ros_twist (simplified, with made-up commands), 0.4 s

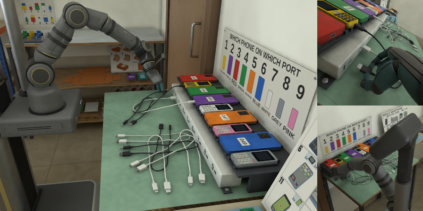R 556 4 18, 37 -1 -93, -1 -100 1, 6, tips 15 26 90, 15 50 92, 6 38 53. Base. Camera 377 -1024 502, 14 88 -46, 99 -14 1

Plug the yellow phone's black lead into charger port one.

twist: {linear: {x: 0.035, y: 0.000, z: -0.003}, angular: {x: -0.05, y: -0.02, z: 0.02}}
gripper: {position: 0.000}
thumb: {thumb_x: 0.000, thumb_y: 0.000, thumb_z: 0.000}
index: {index_x: 0.000, index_y: 0.000, index_z: 0.000}
middle: {middle_x: 0.000, middle_y: 0.000, middle_z: 0.000}
cmd_vel: {linear: {x: 0.000, y: 0.000}, angular: {z: 0.000}}
